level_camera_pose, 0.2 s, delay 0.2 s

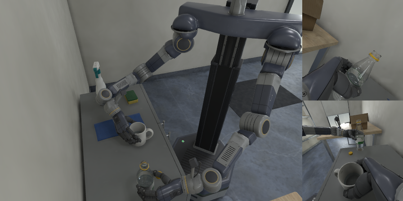R -72 745 658, 69 72 5, 7 0 -100, 76, tips 15 5 125, 21 100 126, 4 92 125, -12 94 122, -27 93 108. L -28 708 386, -78 29 56, 58 0 81, 56, tips 16 -9 125, 21 -80 125, 4 -80 125, -13 -79 121, -27 -78 109. Camera 811, -1 64 77, 100 1 0
R482686415569572505507500400076t500500500i500500500m500500500r500500500l500500500 L493677347422529556558500581056t500500500i500500500m500500500r500500500l500500500

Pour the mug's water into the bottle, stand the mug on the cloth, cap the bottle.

R482685415569572505507500400062t500514500i500496501m500495500r500498500 L493677347422529556558500581041t499488499i500502500m500506499r500502500
